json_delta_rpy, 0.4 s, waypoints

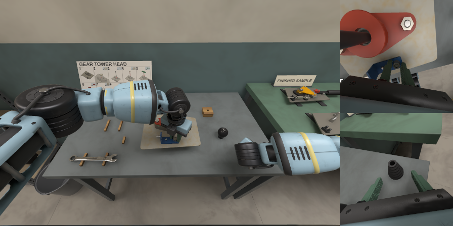R 460 -396 813, 39 -68 -62, -87 -50 1, 78. L 496 -24 861, 1 -1 -100, -50 -87 0, 23. Base. Head 0 46. Camera 185 0 1336, 70 0 -72, 0 -100 0

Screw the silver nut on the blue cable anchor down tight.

{"right": {"position": {"x": -0.1, "y": -0.1, "z": 0.0}}, "left": {"position": {"x": 0.0, "y": -0.5, "z": 0.6}, "rotation": {"roll": 0.1, "pitch": 0.0, "yaw": -15.1}, "grip": 0.12}, "base": {"forward": 0.6, "left": 0.0, "turn_left": 0.0}}
